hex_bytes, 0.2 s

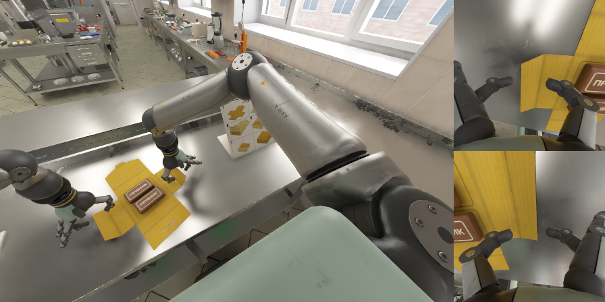R -208 573 382, 1 100 -1, 66 0 75, 52, tips 0 -36 132, 23 102 130, 0 33 133, -23 101 130. L -471 573 196, 0 100 0, 66 0 75, 51, tips 0 35 132, 23 -103 129, 0 -34 133, -23 -102 129. Base. Camera 604, 0 74 68, 100 0 0

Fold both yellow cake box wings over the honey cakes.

8007FD81F8008008009678008008008008008008008008008008008007FF7FF81F80080080097E800800800800800800800800800800800800800800800
